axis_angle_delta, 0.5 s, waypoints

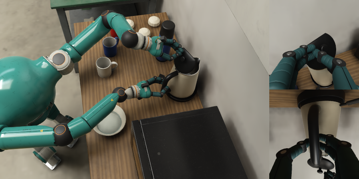R 598 427 134, 58 79 -18, -81 59 -1, 13, tips 0 -15 145, 12 16 146, -12 14 146. L 597 507 304, 77 53 -36, 45 -85 -28, 0, tips 0 4 144, 12 -5 146, -12 -4 146. Camera 797 -200 1145, -26 44 -86, 83 55 3

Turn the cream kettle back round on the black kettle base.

right position: -0.1 -0.1 0.0; rotation: 0.18 -0.67 0.72 0.1; gripper: 0.0; thumb: 0.0 2.6 -1.4; index: 0.0 -2.4 -1.1; middle: 0.0 -2.1 -1.0
left position: 2.0 4.4 -4.4; rotation: -0.91 0.41 -0.02 22.0; thumb: 0.0 -0.2 -0.1; index: 0.0 0.0 -0.1; middle: 0.0 0.2 -0.1
